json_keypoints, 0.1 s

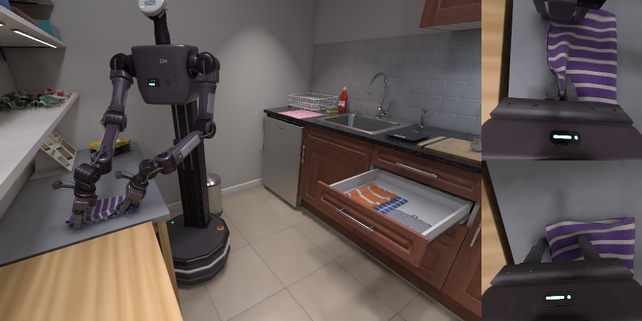R 604 -169 797, 16 -34 -93, -83 -55 6, 67. L 508 -47 802, 27 -56 -78, -83 -55 10, 11. Base. Camera 1211 607 1356, -90 -18 -39, -19 98 -2
{"right": {"points": [584.8, -128.1, 908.2, 640.1, -145.5, 794.5, 568.0, -193.1, 799.7]}, "left": {"points": [475.7, 19.5, 895.7, 495.8, -55.9, 803.3, 521.1, -39.1, 800.1]}, "base": [0.0, 0.0, 0.000]}

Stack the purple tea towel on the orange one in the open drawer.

{"right": {"points": [583.4, -130.4, 906.9, 628.3, -154.1, 793.2, 573.0, -190.7, 798.5]}, "left": {"points": [475.9, 19.5, 895.7, 498.2, -54.4, 803.0, 519.3, -40.4, 800.4]}, "base": [0.0, 0.2, 0.000]}
